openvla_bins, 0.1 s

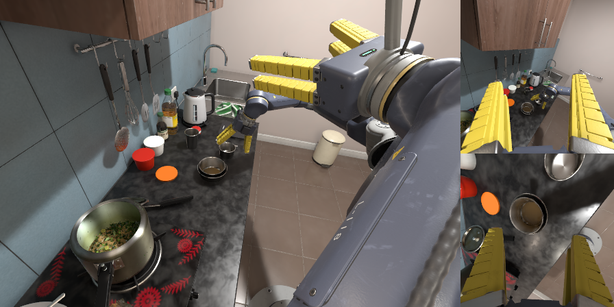R 8 -31 987, -42 72 55, 90 27 33, 110. L 99 -155 331, -38 -56 74, 89 -44 13, 110. Camera 782, 10 -77 -63

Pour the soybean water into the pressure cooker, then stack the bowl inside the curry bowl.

done
